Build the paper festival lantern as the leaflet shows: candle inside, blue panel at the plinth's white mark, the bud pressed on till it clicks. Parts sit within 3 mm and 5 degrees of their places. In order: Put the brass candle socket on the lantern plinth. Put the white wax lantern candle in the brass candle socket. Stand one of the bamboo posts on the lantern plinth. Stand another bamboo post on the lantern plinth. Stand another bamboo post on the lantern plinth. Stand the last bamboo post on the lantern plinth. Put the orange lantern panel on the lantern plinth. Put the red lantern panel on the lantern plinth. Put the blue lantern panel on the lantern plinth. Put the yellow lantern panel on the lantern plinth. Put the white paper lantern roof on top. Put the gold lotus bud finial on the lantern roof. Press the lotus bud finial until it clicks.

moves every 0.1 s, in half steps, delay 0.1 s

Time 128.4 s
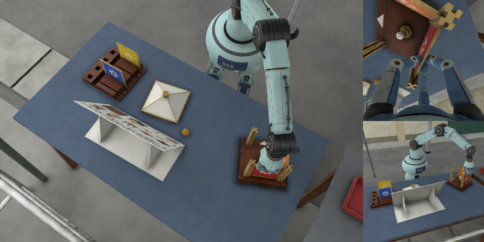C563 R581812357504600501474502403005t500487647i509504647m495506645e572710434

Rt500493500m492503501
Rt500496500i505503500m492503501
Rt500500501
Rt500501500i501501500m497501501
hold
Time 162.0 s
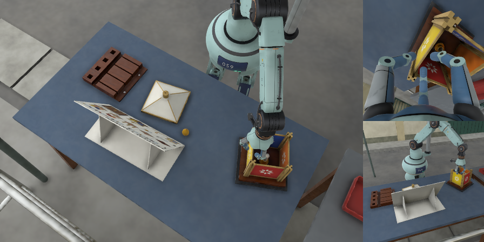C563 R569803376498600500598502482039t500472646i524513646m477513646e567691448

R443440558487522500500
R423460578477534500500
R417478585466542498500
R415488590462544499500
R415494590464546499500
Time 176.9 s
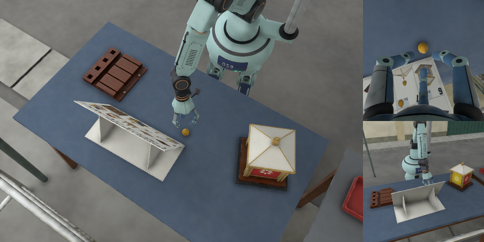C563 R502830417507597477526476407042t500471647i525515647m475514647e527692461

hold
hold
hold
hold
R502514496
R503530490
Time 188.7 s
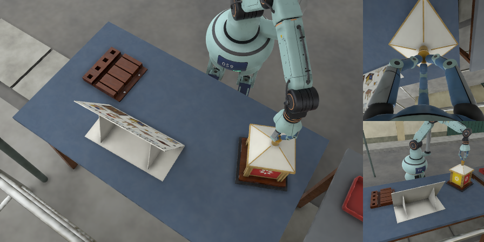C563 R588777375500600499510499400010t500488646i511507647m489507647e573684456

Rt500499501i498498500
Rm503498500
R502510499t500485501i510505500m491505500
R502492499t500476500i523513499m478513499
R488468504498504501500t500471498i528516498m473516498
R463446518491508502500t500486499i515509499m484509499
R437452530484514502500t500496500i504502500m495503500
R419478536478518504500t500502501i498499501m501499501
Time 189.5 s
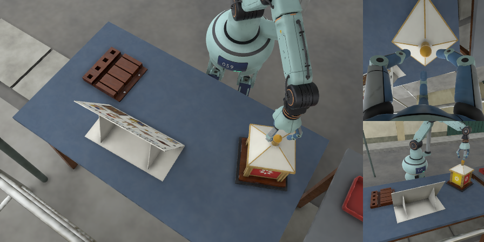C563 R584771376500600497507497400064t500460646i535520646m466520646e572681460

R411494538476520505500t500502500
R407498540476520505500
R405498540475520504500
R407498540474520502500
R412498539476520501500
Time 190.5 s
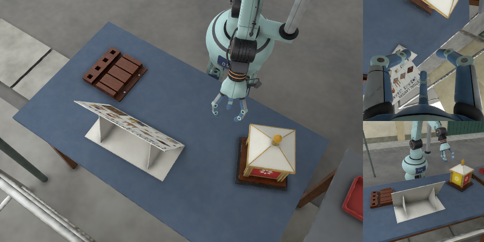C563 R538767394489590458474456414061t500462646i533519647m467519647e562665494

R486500505497502500500
hold
hold
hold
hold
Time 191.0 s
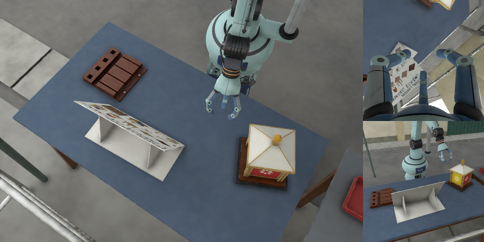C563 R536767395489589456473454415061t500462646i533519647m467519647e562665495

hold
hold
hold
hold
hold
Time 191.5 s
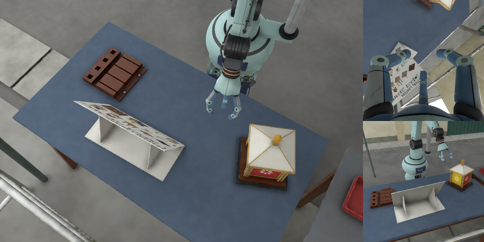C563 R536767395489589456473454415061t500462646i533519647m467519647e562665495

done
